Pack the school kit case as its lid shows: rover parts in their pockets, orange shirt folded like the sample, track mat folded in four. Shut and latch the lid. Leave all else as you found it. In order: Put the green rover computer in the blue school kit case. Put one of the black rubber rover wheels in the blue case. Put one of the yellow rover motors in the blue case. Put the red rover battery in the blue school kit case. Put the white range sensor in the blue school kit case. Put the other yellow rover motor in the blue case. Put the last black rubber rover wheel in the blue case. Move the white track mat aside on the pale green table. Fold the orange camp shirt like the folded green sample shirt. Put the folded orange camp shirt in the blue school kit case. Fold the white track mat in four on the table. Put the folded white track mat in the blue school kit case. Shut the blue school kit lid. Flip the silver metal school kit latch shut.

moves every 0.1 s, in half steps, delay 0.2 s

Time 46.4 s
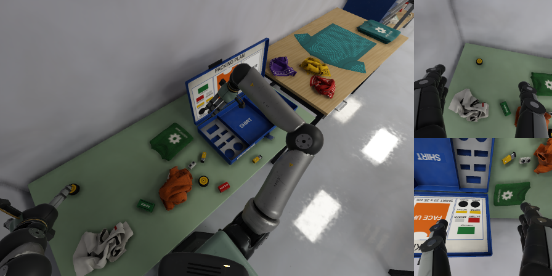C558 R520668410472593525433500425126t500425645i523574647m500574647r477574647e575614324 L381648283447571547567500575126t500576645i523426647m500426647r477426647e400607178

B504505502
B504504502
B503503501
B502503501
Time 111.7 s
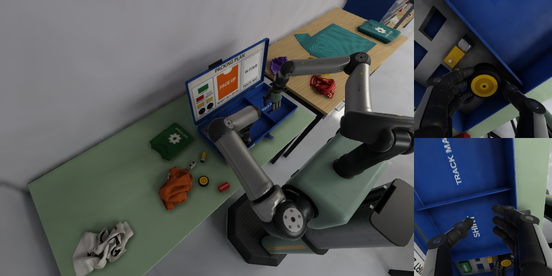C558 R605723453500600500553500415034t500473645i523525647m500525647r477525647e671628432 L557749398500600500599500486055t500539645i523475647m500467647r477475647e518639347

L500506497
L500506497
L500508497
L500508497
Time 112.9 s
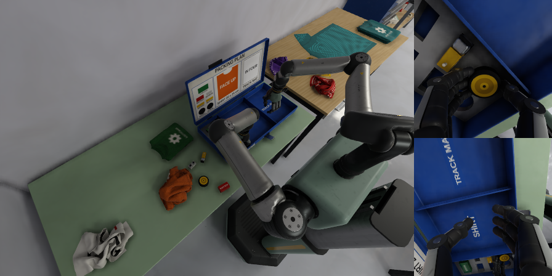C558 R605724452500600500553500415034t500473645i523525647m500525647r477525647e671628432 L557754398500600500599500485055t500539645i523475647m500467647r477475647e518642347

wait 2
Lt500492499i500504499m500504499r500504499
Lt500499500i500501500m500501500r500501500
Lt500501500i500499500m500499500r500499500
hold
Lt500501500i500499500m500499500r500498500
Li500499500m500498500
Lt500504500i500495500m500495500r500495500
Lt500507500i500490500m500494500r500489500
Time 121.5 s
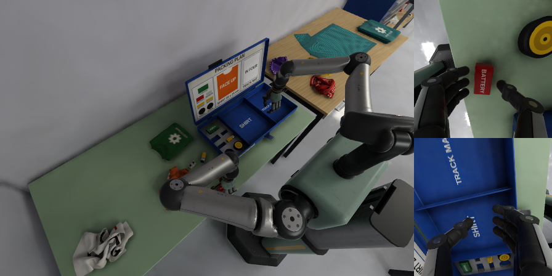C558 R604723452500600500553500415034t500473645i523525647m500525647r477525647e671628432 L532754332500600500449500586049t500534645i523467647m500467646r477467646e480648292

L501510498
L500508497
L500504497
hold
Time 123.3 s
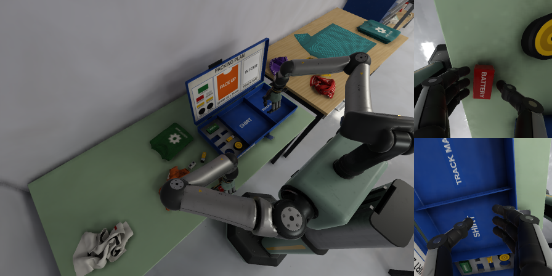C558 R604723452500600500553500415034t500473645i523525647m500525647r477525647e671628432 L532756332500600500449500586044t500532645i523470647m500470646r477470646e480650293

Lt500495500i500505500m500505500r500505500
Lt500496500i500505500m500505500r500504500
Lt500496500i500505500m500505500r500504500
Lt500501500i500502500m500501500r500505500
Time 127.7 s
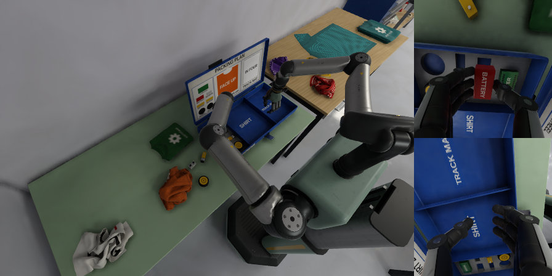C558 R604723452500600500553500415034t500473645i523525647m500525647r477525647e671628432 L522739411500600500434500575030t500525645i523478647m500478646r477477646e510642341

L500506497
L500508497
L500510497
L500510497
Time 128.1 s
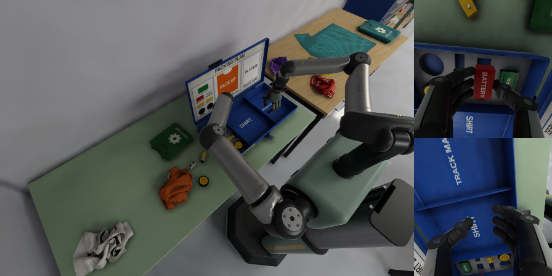C558 R605724453500600500553500415034t500473645i523525647m500525647r477525647e671628432 L522741411500600500434500575030t500525645i523478647m500478646r477477646e510643341

L500510497
L500508497
L500508497
L500510497
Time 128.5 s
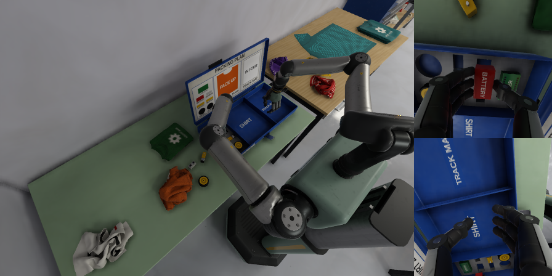C558 R604724453500600500553500415034t500473645i523525647m500525647r477525647e671628432 L522744411500600500434500575030t500525645i523478647m500478646r477477646e510644342

L501510496
L501510496
L500510497
L500510497
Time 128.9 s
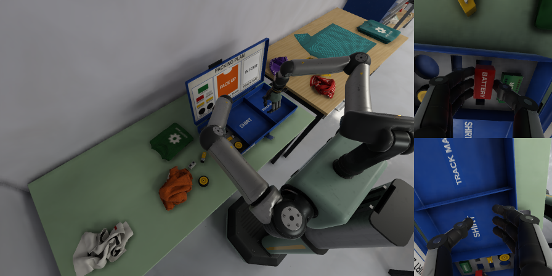C558 R604724453500600500553500415034t500473645i523525647m500525647r477525647e671628432 L522746411500600500434500575030t500525645i523478647m500478646r477477646e510646342

L500508497
L500508497
L500508497e510502507
L500508497
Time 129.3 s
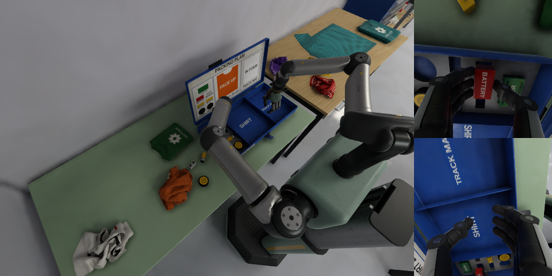C558 R604724453500600500553500415034t500473645i523525647m500525647r477525647e671628432 L522749411500600500434500575030t500525645i523478647m500478646r477477646e510648343

L500504497500500500500
hold
Lm500505499r500506498
hold
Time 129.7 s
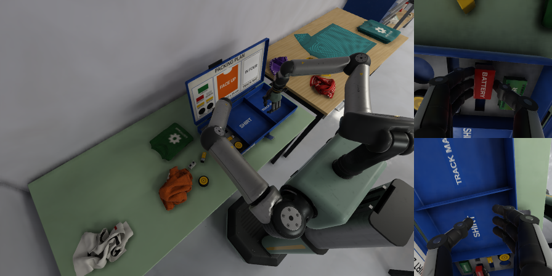C558 R604723453500600500553500415034t500473645i523525647m500525647r477525647e671628432 L522750411500600500434500575030t500525645i523478647m500478646r477477646e511648343

hold
hold
hold
L501498496
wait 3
L500500497
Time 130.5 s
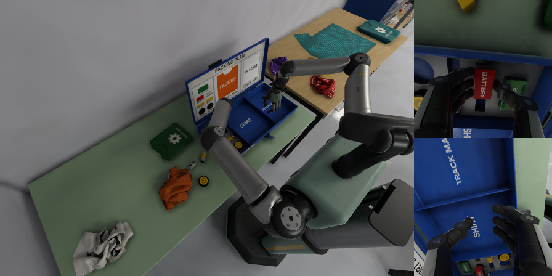C558 R604724453500600500553500415034t500473645i523525647m500525647r477525647e671628432 L522750411500600500434500575030t500525645i523478647m500478647r477478646e511648343

L500504497
L501508496
L500508497
L500506497
L501506496
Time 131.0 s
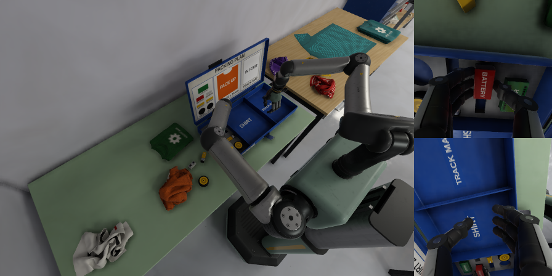C558 R604724453500600500553500415034t500473645i523525647m500525647r477525647e671628432 L522752411500600500434500575030t500525645i523478647m500478647r477478646e511649343

L501508496
L500508497
L500506497
L500498497
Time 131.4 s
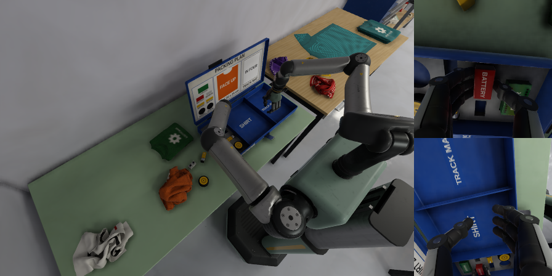C558 R604723453500600500553500415034t500473645i523525647m500525647r477525647e671628432 L522754411500600500434500575030t500525645i523478646m500478646r477478646e511650343

hold
hold
hold
hold
hold
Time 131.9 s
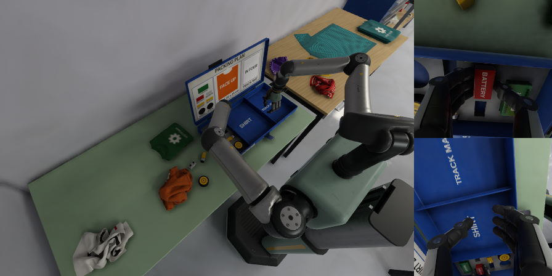C558 R604724453500600500553500415034t500473645i523525647m500525647r477525647e671628432 L522754411500600500434500575030t500525645i523478646m500478646r477478646e511650343

Lt500490497i500505499r500505499
L501498496t500496499i500502500m500502500r500502500
Lt500501500i500500499m500499500r500499500
Li500499500
Lm500499500
Lt500501500i500499500m500499500r500499500
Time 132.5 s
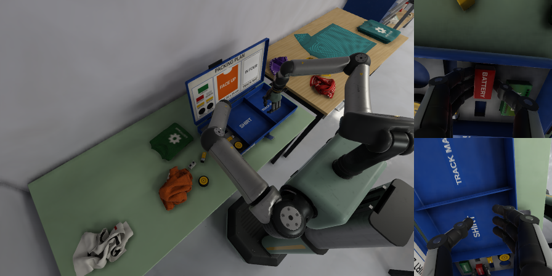C558 R604724453500600500553500415034t500473645i523525647m500525647r477525647e671628432 L522754411500600500434500575032t500527645i523477646m500477647r477476647e511650343

Lt500502500i500498500m500497500r500498500
Lt500505500i500495500m500494500r500496500
Li500496500m500495500r500496500
Lt500502500m500497500
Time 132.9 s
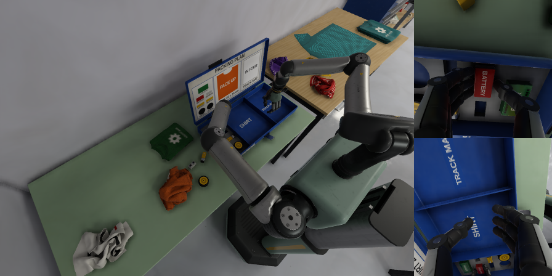C558 R604723453500600500553500415034t500473645i523525647m500525647r477525647e671628432 L522754411500600500434500575037t500529645i523475647m500474647r477474647e511650343

hold
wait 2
L498476496
L499444494
L499424494i500499500
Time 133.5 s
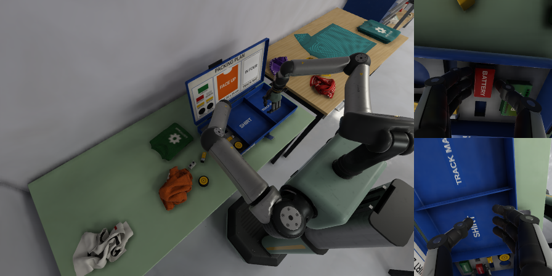C558 R604724453500600500553500415034t500473645i523525647m500525647r477525647e671628432 L522753411500600500434500575042t500531645i523472647m500472647r477472647e511649343

L500422493r500499500
L501446496i500499500
L501478496
L500496497
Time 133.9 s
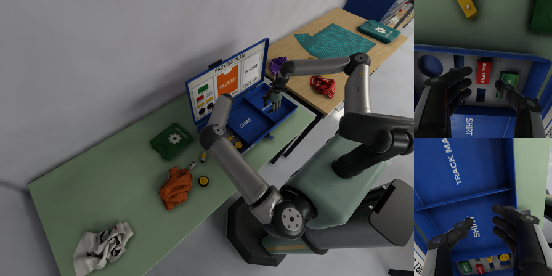C558 R605723452500600500553500415034t500473645i523525647m500525647r477525647e671628432 L522738411500600501434499575042t500531645i523472647m500471647r477471647e509640340

hold
Li500499500m500499500
L484496475500498500500t500501500i500498500m500498500r500499500
L463492447500494500500
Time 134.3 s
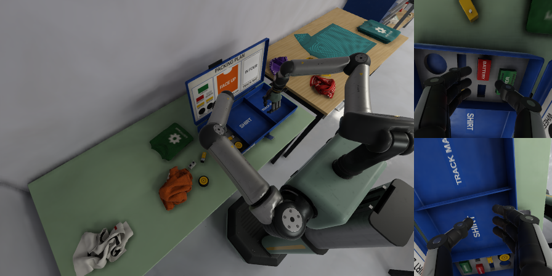C558 R604724453500600500553500415034t500473645i523525647m500525647r477525647e671628432 L522737411500600500434500575042t500531645i523471647m500471647r477471647e510640340

L450490430500492500500r500499500
L448492426500494500500r500499500
L450492427500494500500
L453492429498492499500e460488437
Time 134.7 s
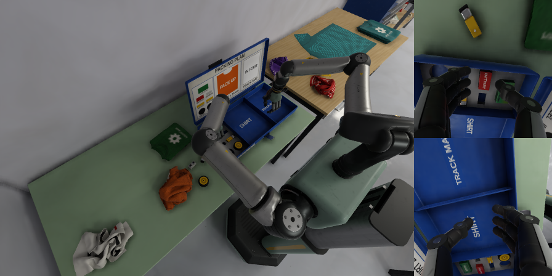C558 R604723452500600500553500415034t500473645i523525647m500525647r477525647e671628432 L513736399500600500431500573044t500532645i523470647m500470647r477470647e498638328

L450500430498492499500
L451512433500494500500
L450522434500494500500
L448522433500492500500
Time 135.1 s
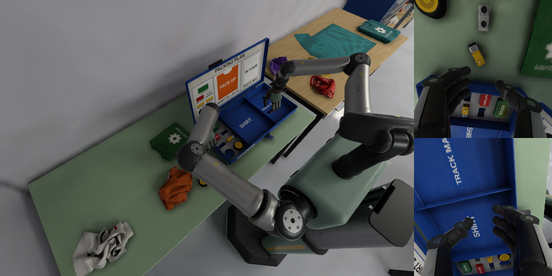C558 R605723453500600500553500415034t500473645i523525647m500525647r477525647e671628432 L502736384500600500427500569044t500532645i523470647m500470647r477470647e490637314

L450522434500492500500
L451522435500494500500
L467514455
L487504480
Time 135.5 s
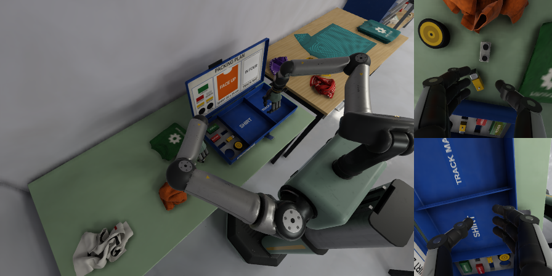C558 R604723452500600500553500415034t500473645i523525647m500525647r477525647e671628432 L491741370500600500424500565044t500532645i523470647m500470647r477470647e483640300

hold
hold
hold
hold
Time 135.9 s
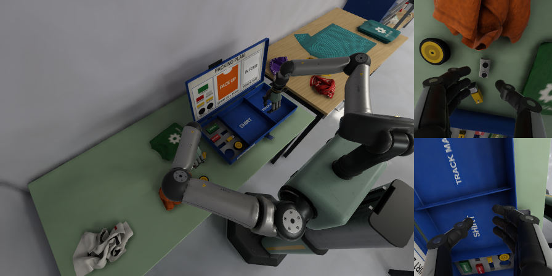C558 R604723452500600500553500415034t500473645i523525647m500525647r477525647e671628432 L488742366500600500423500564044t500532645i523470647m500470647r477470647e483641298

Lt500497500i500502500m500502500r500502500
L500504497t500498500i500501500m500501500r500501500
L500508497t500495499i500503500m500503500r500503500e503500510
L498510496t500498500i500502500m500502500r500502500
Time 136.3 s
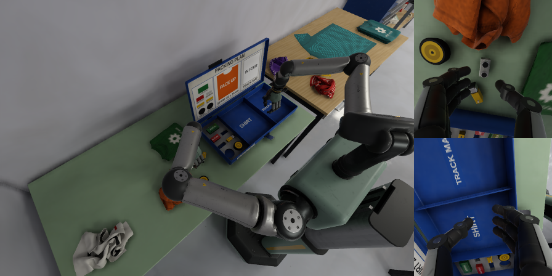C558 R604723452500600500553500415034t500473645i523525647m500525647r477525647e671628432 L488742366500600500423500564043t500531645i523470647m500470647r477470647e483641298

L498508496t500498500r500501500
L499510494t500500501
L498510496i500501500m500501500r500501500
L498510496500502500500
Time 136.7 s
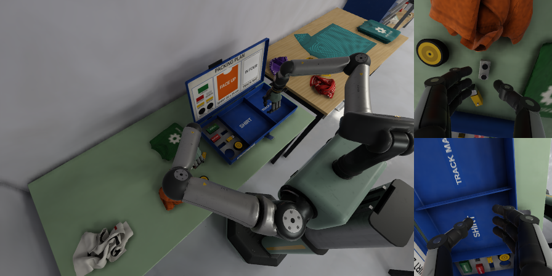C558 R604723452500600500553500415034t500473645i523525647m500525647r477525647e671628432 L487745366500600500423500564038t500528645i523472647m500472647r477472647e483641298

L498508496i500501500
L498508496t500500499
L498510496
L498510496
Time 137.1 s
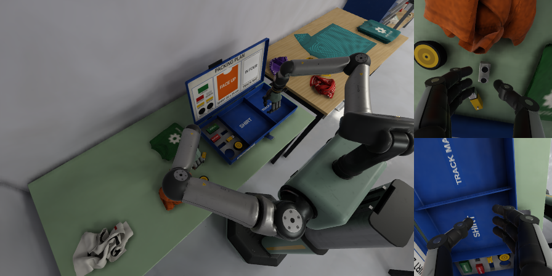C558 R604723452500600500553500415034t500473645i523525647m500525647r477525647e671628432 L486747366500600500424500565038t500528646i523473647m500473647r477473647e482643298

L498508496
L498508496500502500500
L498510496
L500510497
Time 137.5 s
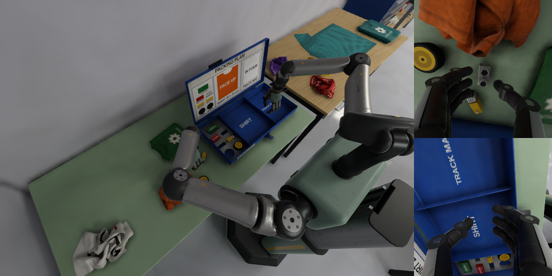C558 R604723452500600500553500415034t500473645i523525647m500525647r477525647e671628432 L486749365500600500424500565038t500528645i523473647m500473647r477473647e482644298

L501510498
L501510498
L501510498
L501508498
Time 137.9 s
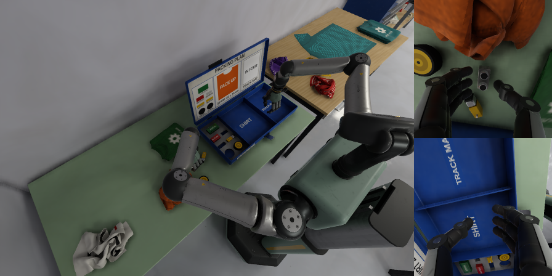C558 R604723452500600500553500415034t500473645i523525647m500525647r477525647e671628432 L486752365500600500424500565038t500528645i523473647m500473647r477473647e482645299

L500508497
L500510497
L501510498
L501510498
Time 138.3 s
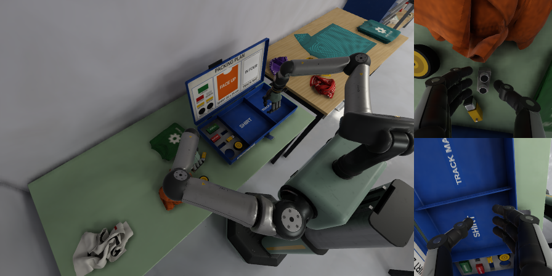C558 R604723452500600500553500415034t500473645i523525647m500525647r477525647e671628432 L485754365500600500424500565038t500528645i523473647m500473647r477473647e482647299

L501506498
hold
hold
Lt500499500i500502500m500502500r500502500
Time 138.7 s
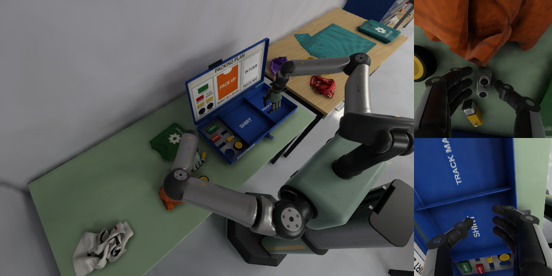C558 R604723452500600500553500415034t500473645i523525647m500525647r477525647e671628432 L486756365500600500424500565038t500528645i523473647m500473647r477473647e482648300

Lt500496500i500505500m500505500r500505500
Li500505500
Lt500496500i500505500m500505500r500505500
Lt500496500i500505500m500505500r500505500
Lt500496500i500505500m500505500r500505500
Lt500496500i500505500m500505500r500505500
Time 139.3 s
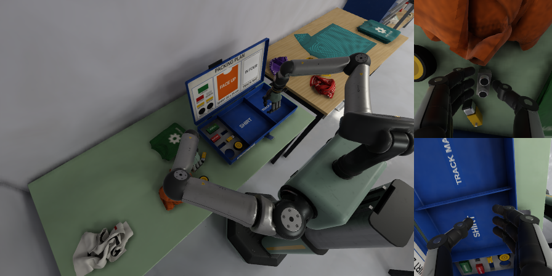C558 R604723452500600500553500415034t500473645i523525647m500525647r477525647e671628432 L486756365500600500424500565028t500524645i523479647m500479647r477479647e482648300

Lt500496500i500505500m500505500r500505500
Lt500501500i500502500m500505500r500502500
Lt500497499i500501499m500501499
Lt500492498i500503499m500502499r500503499
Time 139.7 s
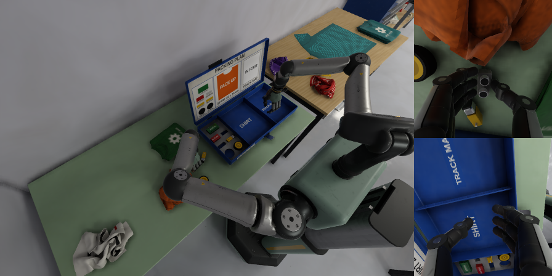C558 R604723452500600500553500415034t500473645i523525647m500525647r477525647e671628432 L486756365500600500424500565021t500523645i523484647m500484647r477483647e482648300

L501500498t500488496i500504498m500503498r500504498
Lm500505498
Lt500489496i500506498m500506498r500506498
hold
Lt500490497
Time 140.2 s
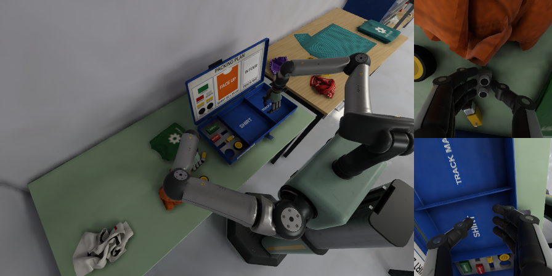C558 R604723452500600500553500415034t500473645i523525647m500525647r477525647e671628432 L486756365500600500424500565020t500521644i523483646m500483646r477483646e482648300

hold
L503480500
L503450502
L505430506
L505426506e507460500
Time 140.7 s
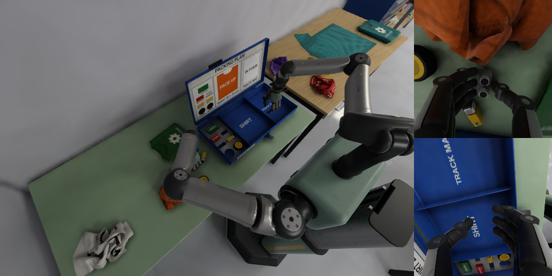C558 R604723452500600500553500415034t500473645i523525647m500525647r477525647e671628432 L486754365500600500424500565020t500521644i523484646m500484646r477483646e482645299

L517442518e511466516
L533464535500504500500
L545478547500506500500
L547480551500504500500
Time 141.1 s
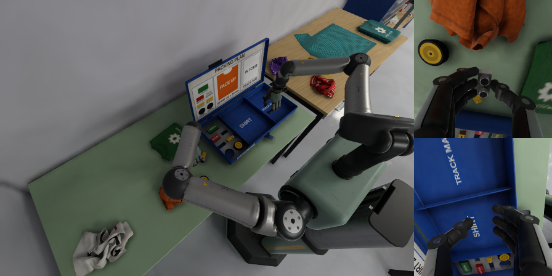C558 R604723452500600500553500415034t500473645i523525647m500525647r477525647e671628432 L489740369500600500425500566020t500521645i523484646m500484646r477484646e484638301

L547480548500504500500
L548480546500506500500
L549484552
L553492560502504501500
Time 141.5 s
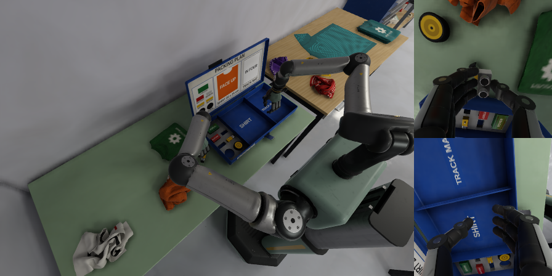C558 R604724453500600500553500415034t500473645i523525647m500525647r477525647e671628432 L499736380500600500427500569020t500521645i523484646m500484646r477484646e489637312

L556498562502506501500e542500570
L557500563e546500568
L554498564500504500500
L556498562500504500500
